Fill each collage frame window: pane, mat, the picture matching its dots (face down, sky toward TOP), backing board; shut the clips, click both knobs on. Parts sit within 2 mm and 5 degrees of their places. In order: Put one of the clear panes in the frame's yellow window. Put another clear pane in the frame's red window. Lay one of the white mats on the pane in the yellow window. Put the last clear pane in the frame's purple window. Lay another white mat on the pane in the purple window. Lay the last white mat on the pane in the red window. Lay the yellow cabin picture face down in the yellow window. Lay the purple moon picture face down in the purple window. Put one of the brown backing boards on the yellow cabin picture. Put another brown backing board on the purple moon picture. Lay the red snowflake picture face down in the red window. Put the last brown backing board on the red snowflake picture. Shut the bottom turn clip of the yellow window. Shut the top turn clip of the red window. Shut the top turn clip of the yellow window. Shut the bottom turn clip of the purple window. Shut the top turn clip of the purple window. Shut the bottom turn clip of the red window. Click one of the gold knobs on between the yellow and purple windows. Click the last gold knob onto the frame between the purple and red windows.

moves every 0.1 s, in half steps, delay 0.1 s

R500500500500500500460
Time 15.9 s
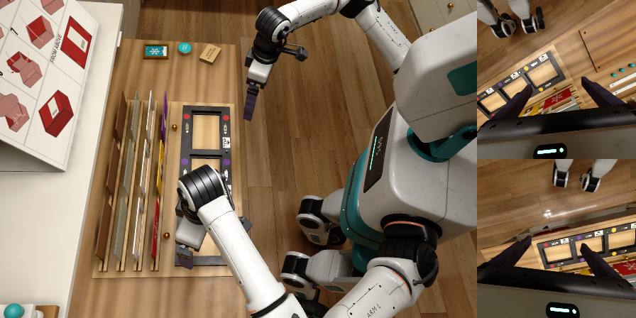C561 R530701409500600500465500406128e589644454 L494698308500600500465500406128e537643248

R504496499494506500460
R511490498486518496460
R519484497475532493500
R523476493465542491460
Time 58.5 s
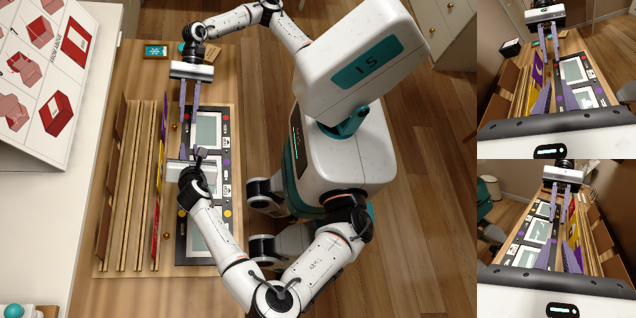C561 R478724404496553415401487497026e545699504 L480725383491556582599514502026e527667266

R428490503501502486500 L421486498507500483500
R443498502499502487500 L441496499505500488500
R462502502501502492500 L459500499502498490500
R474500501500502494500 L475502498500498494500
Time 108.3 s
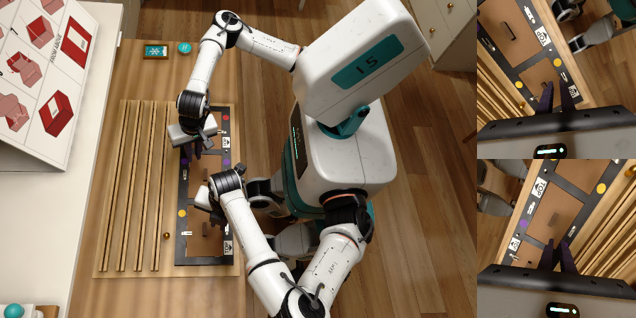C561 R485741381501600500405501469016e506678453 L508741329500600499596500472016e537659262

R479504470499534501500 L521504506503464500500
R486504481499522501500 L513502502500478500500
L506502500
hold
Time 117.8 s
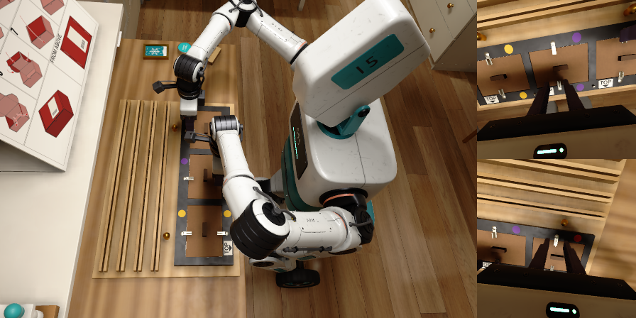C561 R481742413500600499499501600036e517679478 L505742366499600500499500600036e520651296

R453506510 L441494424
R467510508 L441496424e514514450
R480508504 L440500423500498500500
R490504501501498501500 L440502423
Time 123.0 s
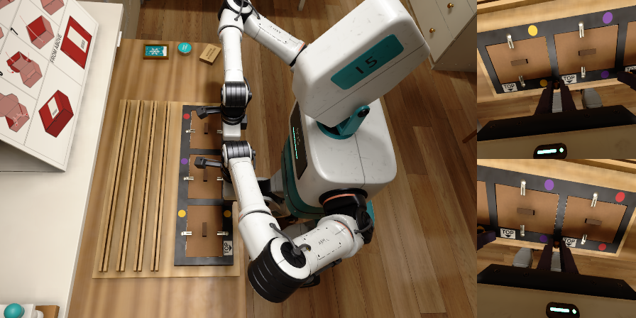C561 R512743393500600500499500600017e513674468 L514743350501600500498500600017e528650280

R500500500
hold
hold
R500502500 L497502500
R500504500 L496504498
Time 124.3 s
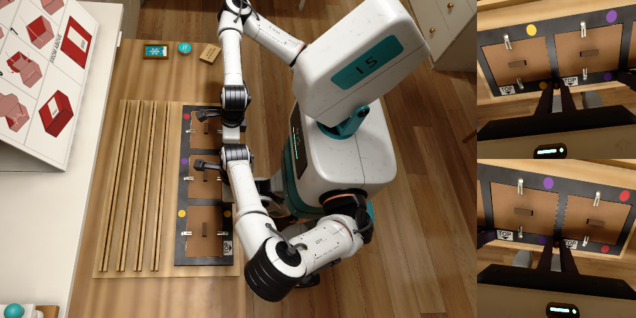C561 R512747393500600500499500600017e513674468 L513747350500600500498500600017e526652281

hold
R500508500 L500506500
R500512500 L500510500
R500514500 L500514500
R500516500 L500516500
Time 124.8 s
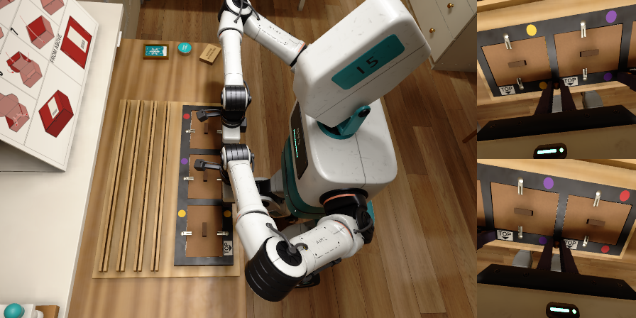C561 R512747393500600500499500600017e513674468 L513747350500600500498500600017e526652281

R500518500 L500518500
R500518500501498499500
hold
L500520497
hold
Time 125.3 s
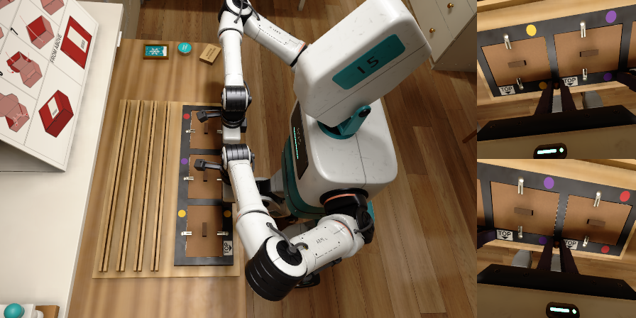C561 R512747393499600500498500600017e512675468 L513747350500600500498500600017e526652281

hold
R500510500 L499508499500500500500
R500502500500500500519 L500502500500500500519e503492503
R500500500 L500500500
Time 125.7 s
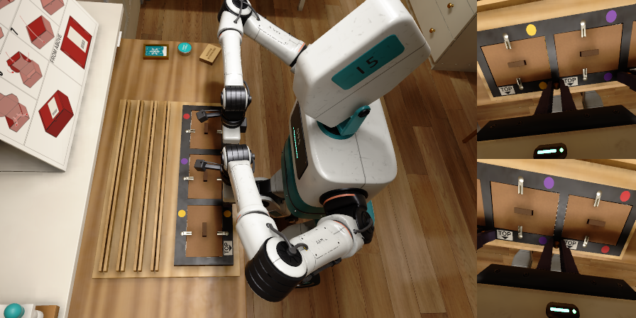C561 R512747393500600500498500600017e513675468 L513747350500600500498500600017e526652281

hold
hold
hold
hold
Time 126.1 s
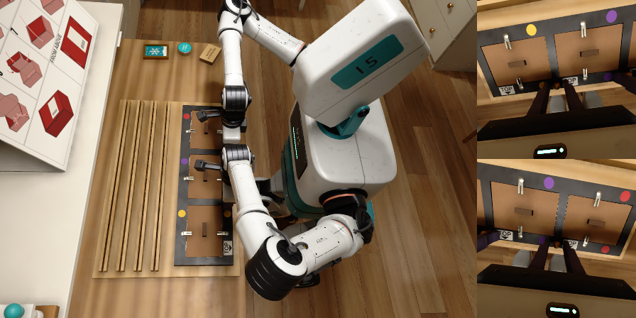C561 R512747393499600500498500600036e513674468 L513747350500600500498500600036e527651281

R500496500 L499496501
R500480500 L499478501
R499458501 L499456499
R499438511 L499438487
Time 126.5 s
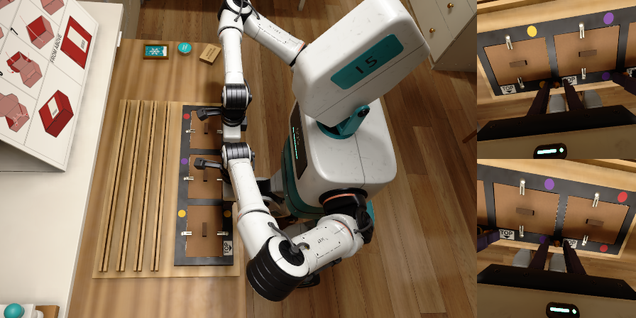C561 R512744393499600500498500600036e513673468 L513744350500600500498500600036e527650281

R500424524 L500426476
R499420535 L502420466
R499422538 L502422460
R499438533 L502438466
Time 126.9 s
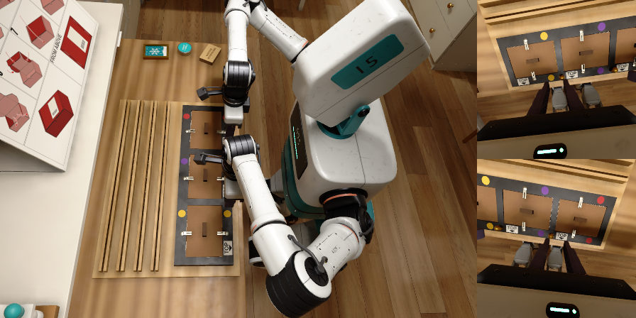C561 R512727399499600500498500600036e518668473 L513727344499600501498499600036e535648274

R500458524 L500458476e525492486
R498480513 L499480487
hold
R500500500
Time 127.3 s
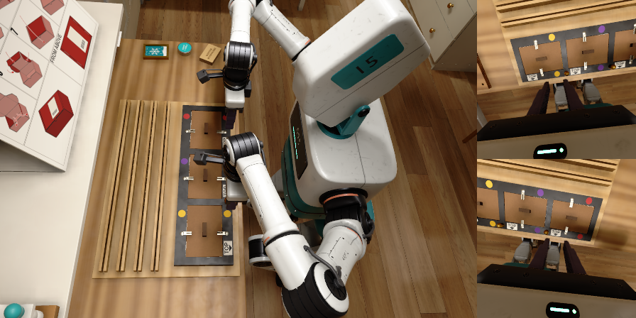C561 R512719403499600500498500600036e522665477 L513719340500600500498500600036e541647269

hold
hold
hold
hold
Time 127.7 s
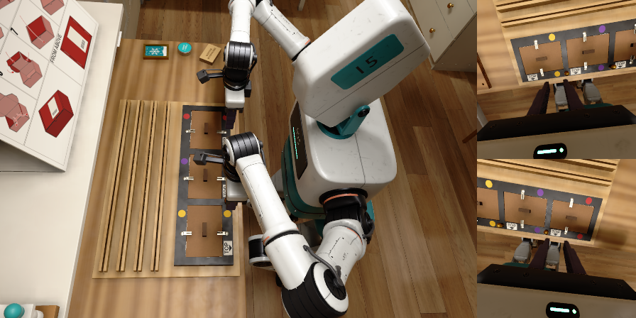C561 R512719403499600500498500600036e522665477 L513719340500600500498500600036e540646270

hold
hold
hold
hold
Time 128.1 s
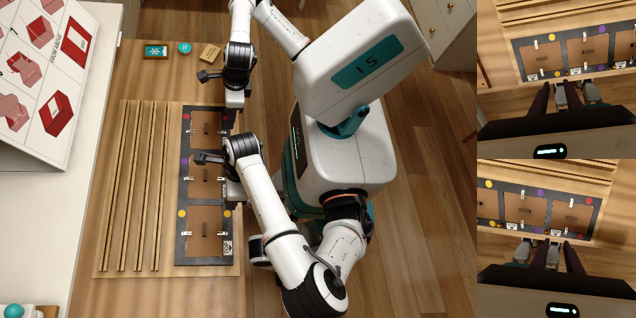C561 R512719403499600500498500600036e522665477 L513720340500600500498500600036e540646270

done
